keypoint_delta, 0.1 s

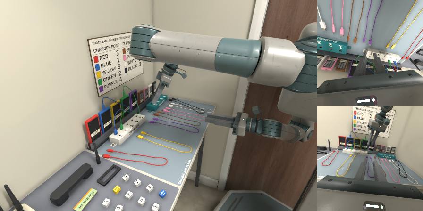R 238 456 735, -86 10 50, 50 -1 87, 26. L -29 426 882, -41 91 0, 0 0 -100, 27. Base. Camera 569, -1 46 89, 100 1 0

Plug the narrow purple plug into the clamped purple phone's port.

R500500500 L513532502491500529517500525 B500500500
